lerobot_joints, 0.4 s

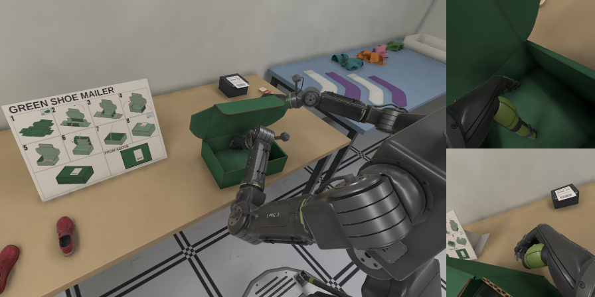R joints 49 39 -56 85 68 -31 66, 615 -93 934, 10 86 -50, 98 -18 -11, 0, tips 15 42 123, 21 52 125, 4 51 124, -12 51 122, -28 53 109. L joints 33 8 -47 88 11 -72 30, 524 -5 796, 1 0 -100, -95 32 -1, 96, tips 15 12 123, 21 -106 124, 4 -107 125, -12 -107 122, -28 -103 103. Torso joints 432. Base. Camera -11 579 1516, 57 -49 -66, -57 -81 12
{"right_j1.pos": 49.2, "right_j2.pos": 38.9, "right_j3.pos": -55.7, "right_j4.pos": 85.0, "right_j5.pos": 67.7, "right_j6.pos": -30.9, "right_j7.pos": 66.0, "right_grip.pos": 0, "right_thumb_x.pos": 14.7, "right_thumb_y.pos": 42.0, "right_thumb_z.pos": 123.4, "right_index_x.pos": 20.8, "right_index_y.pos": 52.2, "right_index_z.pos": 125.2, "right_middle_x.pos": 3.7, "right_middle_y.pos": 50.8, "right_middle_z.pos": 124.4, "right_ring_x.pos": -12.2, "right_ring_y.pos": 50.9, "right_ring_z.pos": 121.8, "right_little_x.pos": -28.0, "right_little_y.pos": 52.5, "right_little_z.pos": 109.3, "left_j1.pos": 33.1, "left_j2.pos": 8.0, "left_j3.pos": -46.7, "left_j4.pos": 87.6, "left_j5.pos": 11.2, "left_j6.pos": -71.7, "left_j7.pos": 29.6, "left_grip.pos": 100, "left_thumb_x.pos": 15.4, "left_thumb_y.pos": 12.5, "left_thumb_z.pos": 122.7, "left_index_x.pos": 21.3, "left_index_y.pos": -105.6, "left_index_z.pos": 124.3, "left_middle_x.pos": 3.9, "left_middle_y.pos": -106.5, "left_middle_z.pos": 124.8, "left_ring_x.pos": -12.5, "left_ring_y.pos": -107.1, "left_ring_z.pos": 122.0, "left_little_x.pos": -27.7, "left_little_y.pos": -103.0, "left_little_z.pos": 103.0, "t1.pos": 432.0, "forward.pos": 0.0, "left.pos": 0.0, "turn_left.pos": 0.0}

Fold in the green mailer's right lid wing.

{"right_j1.pos": 49.1, "right_j2.pos": 38.8, "right_j3.pos": -55.7, "right_j4.pos": 85.0, "right_j5.pos": 67.5, "right_j6.pos": -30.9, "right_j7.pos": 66.2, "right_grip.pos": 0, "right_thumb_x.pos": 15.5, "right_thumb_y.pos": 44.0, "right_thumb_z.pos": 122.7, "right_index_x.pos": 21.3, "right_index_y.pos": 50.2, "right_index_z.pos": 124.5, "right_middle_x.pos": 3.7, "right_middle_y.pos": 50.8, "right_middle_z.pos": 124.3, "right_ring_x.pos": -12.2, "right_ring_y.pos": 50.8, "right_ring_z.pos": 121.8, "right_little_x.pos": -27.9, "right_little_y.pos": 52.5, "right_little_z.pos": 109.3, "left_j1.pos": 33.3, "left_j2.pos": 7.8, "left_j3.pos": -46.7, "left_j4.pos": 86.4, "left_j5.pos": 12.1, "left_j6.pos": -72.4, "left_j7.pos": 29.2, "left_grip.pos": 100, "left_thumb_x.pos": 14.6, "left_thumb_y.pos": 12.3, "left_thumb_z.pos": 122.8, "left_index_x.pos": 21.2, "left_index_y.pos": -105.7, "left_index_z.pos": 124.4, "left_middle_x.pos": 4.1, "left_middle_y.pos": -97.9, "left_middle_z.pos": 127.3, "left_ring_x.pos": -12.4, "left_ring_y.pos": -106.5, "left_ring_z.pos": 122.0, "left_little_x.pos": -28.0, "left_little_y.pos": -105.1, "left_little_z.pos": 102.0, "t1.pos": 431.8, "forward.pos": 0.0, "left.pos": 0.0, "turn_left.pos": 0.0}
